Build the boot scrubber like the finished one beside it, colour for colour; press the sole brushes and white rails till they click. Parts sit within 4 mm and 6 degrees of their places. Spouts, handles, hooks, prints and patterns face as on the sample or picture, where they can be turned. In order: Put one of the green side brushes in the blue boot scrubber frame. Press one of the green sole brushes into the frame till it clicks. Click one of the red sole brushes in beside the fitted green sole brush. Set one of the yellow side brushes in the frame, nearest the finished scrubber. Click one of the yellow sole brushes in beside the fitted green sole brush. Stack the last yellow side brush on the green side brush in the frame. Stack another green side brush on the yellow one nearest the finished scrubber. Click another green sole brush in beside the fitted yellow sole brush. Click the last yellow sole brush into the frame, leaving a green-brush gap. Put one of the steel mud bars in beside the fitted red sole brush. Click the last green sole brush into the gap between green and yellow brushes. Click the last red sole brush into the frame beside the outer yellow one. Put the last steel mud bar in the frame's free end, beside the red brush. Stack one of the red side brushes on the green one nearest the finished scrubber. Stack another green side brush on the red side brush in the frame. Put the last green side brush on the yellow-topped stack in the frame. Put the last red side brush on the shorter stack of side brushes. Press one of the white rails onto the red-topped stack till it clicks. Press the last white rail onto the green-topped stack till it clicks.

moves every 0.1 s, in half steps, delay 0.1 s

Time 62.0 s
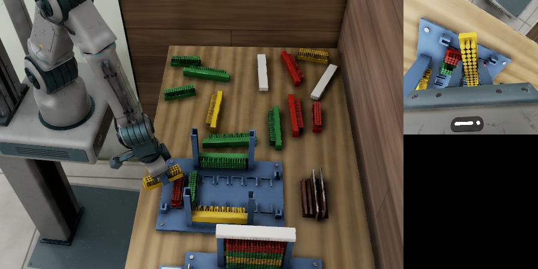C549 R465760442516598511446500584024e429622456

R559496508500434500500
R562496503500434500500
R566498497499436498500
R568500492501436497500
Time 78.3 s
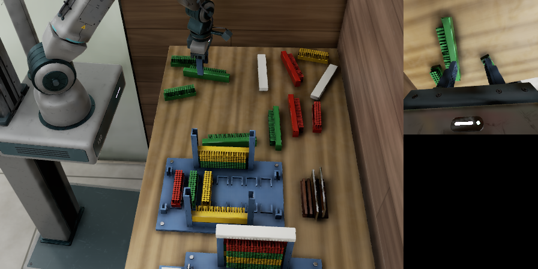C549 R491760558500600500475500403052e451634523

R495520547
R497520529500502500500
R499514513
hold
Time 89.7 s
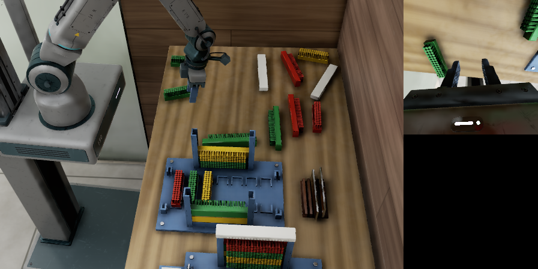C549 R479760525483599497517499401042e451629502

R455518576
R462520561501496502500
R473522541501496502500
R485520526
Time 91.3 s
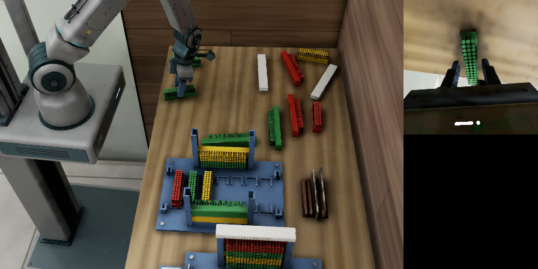C549 R470775543481598496521500402042e458639517

R499512498
hold
hold
R500502500500500500460
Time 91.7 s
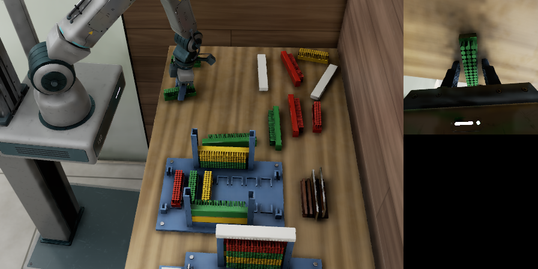C549 R470778543481598496521500402042e460642518

R500502500500500500460
R500502500500500500475
hold
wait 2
R504484494500498500500
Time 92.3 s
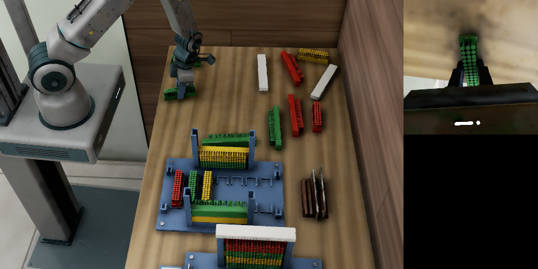C549 R470778543481598496521500402024e460642518

R512466487500494500500
R529458465500486500500
R546462443500478500500
R558466425501472502500
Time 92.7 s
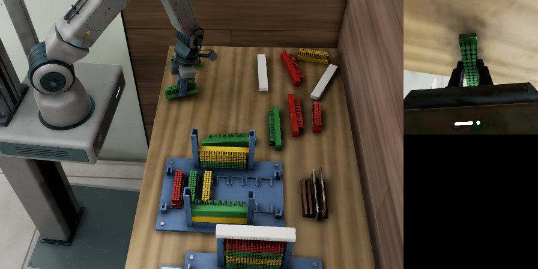C549 R474772538481598494528500404024e458637511

R560466415500468500500e499484429
R558468409500466500500
R556470408500466500500
R552472405500464500500
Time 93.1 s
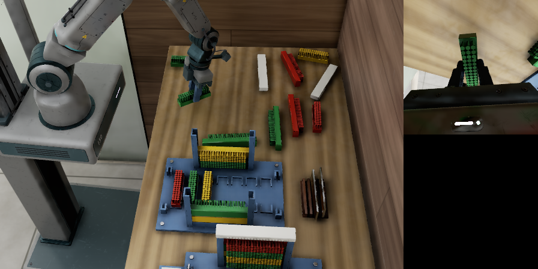C549 R486764520483598491549500413024e458634496

R547470403500464500500
R544470402499464498500
R539470400499466498500
R534470398500464500500
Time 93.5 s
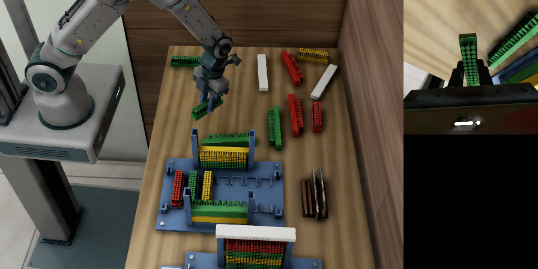C549 R495758501486598487570500428024e455632485

R530470397500464500500
R526476394500464500500
R522482394500464500500
R517486392500464500500
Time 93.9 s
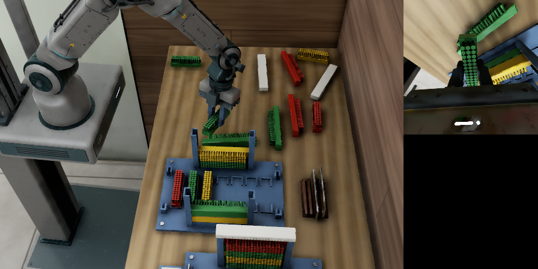C549 R500753482489598484584501445024e451630476

R511490390499464498500
R507492389499464498500
R502494389499464498500
R499498390500466500500
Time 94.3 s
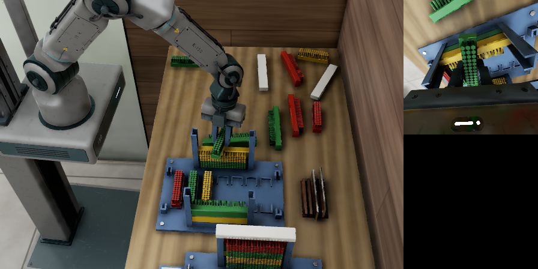C549 R503749456494598482596500472024e445630463

R495510398500468500500
R495546429498478501500
R496580463498488501500
R500588489e537544481
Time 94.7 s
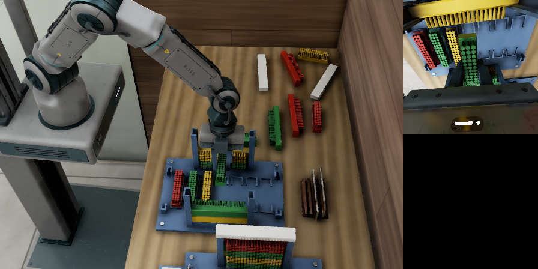C549 R502755438498598481600501490024e446635454

R501574497
R498554501499500498500
R499540503
R501522502
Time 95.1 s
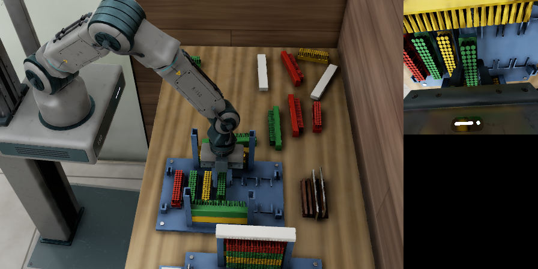C549 R502769438498598480600500492024e452642452

R500508500
hold
hold
R500516500
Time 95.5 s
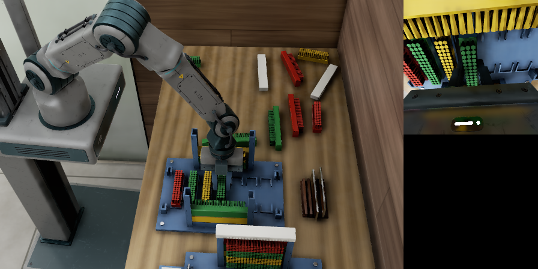C549 R502770438498598480600500492024e453642452

R500528500
R500530500
R501520502
R498516501
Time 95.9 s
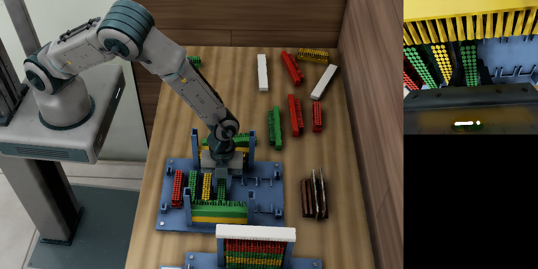C549 R502774438498598480600500492024e455645452

R500518500
R500522500
R499530498
R499532498
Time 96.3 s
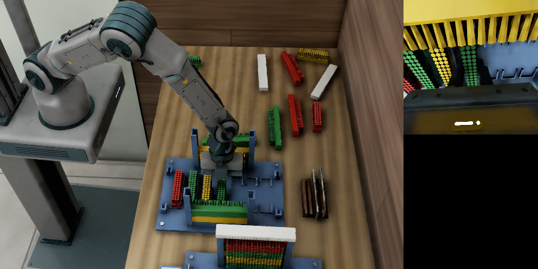C549 R502776438499598480600500492024e457646452

hold
hold
R500516500
R500506500503500501510
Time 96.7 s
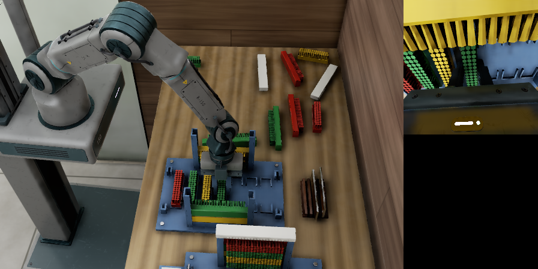C549 R502776438498598480600500492024e456646452

R501504502503500501506
hold
R500502500500500500500
hold
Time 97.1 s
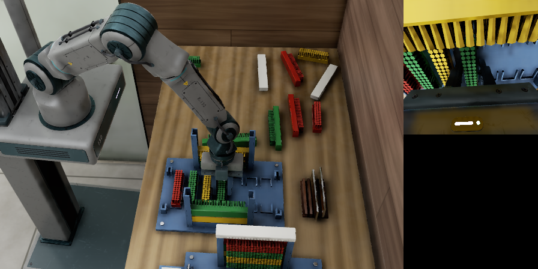C549 R502776438498598480600500492030e456646452

hold
R500482500
R501458502
R502434506
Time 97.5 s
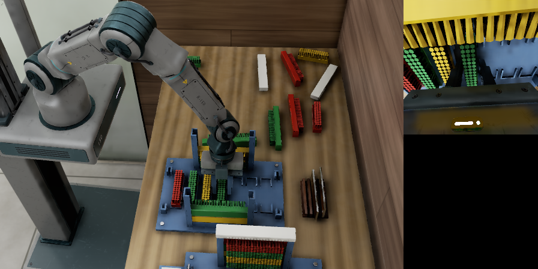C549 R502772438498598480600500492030e454643452

R507420512500496500500
R516410524500492500500
R526406537500488500514
R531406544500486500500
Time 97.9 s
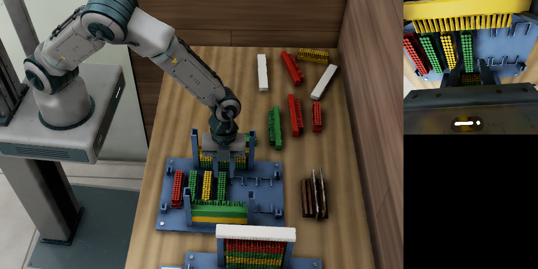C549 R505754443500598480600500497044e446633456

R534410547501486502500
R537420554501484502500
R545434564500480500500
R553462578500476500500
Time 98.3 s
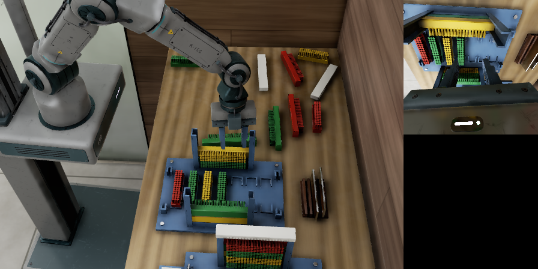C549 R513737453502598480600500509044e442628462

R559488586500474500500
R562508589500472500500
R562518589502472499500e548534517
R559530588502474499500e552540518
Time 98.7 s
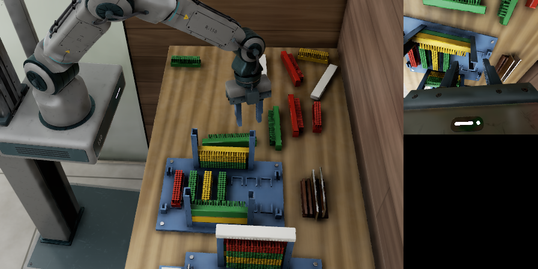C549 R526736472505598481596500528044e451633466

R557542583500474500500
R557550583500474500500
R556552581499474498500
R556552581499476498500
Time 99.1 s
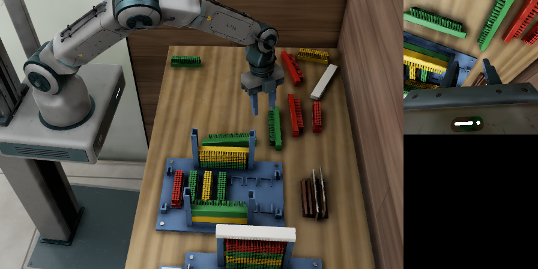C549 R538745488508598482589501545044e463643472

R555552581502476499500
R555552583502474499500
R555552581500474500500
R554550580499476498500
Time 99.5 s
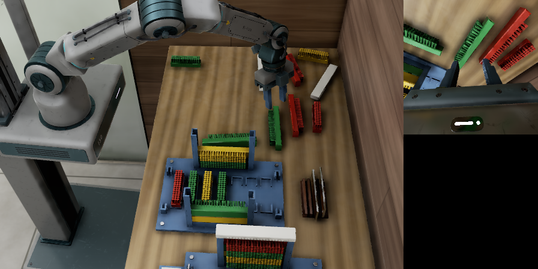C549 R549755505511598484580501560044e474657481

R552548576501478497500
R543542564501480497500
R536534552500482500500
R527524539500486500500
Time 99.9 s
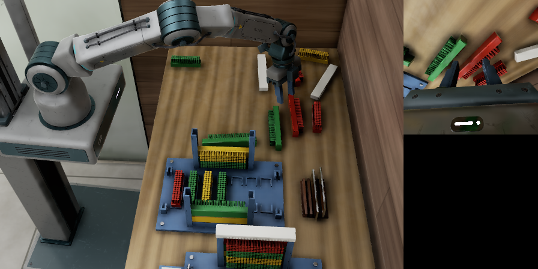C549 R559763519514598486570501571044e480670491

R520518528
R510510513501496497500
hold
hold
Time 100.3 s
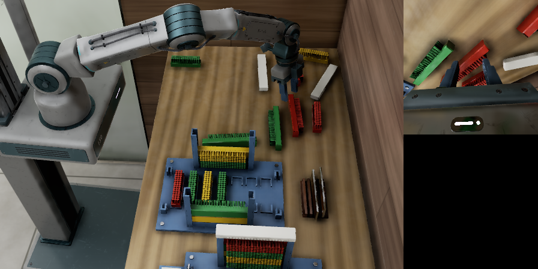C549 R561766523515598487567500574044e482674494

hold
B501500501
B508500510
B521500526
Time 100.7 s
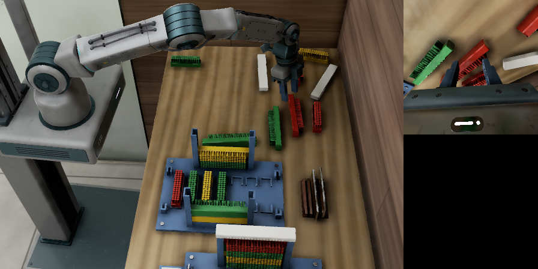C549 R561765523515598487567500574044e482674494

R502504504 B537502545
B549503560
B556504568
R501502502 B557504567
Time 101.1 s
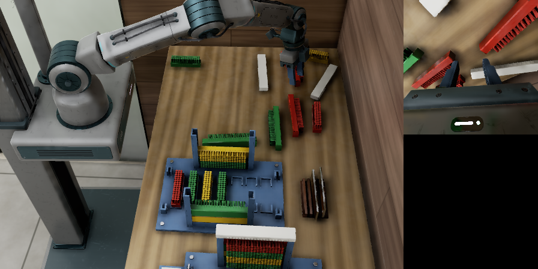C549 R573765551517598490555500584044e499673509

B554503563
B545502552
R499502498 B532501537
R498500496 B516501520
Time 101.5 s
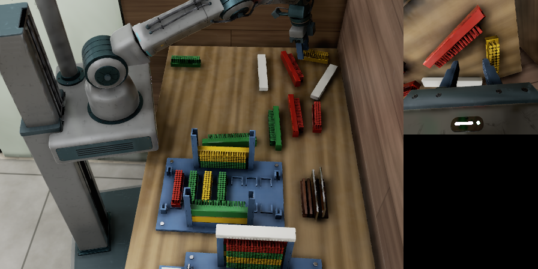C549 R582766580518598492541500591044e515674527

R498500494500500500500
R500498494
hold
hold
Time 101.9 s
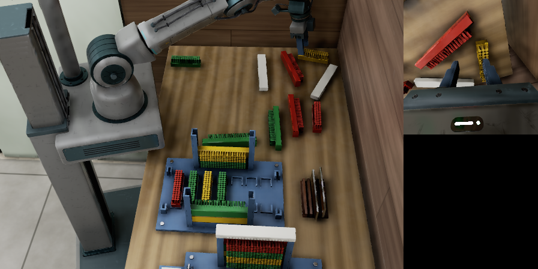C549 R582765581518598492540500592044e515674528

hold
hold
R512498504 B500500500
R525496509
R534496514
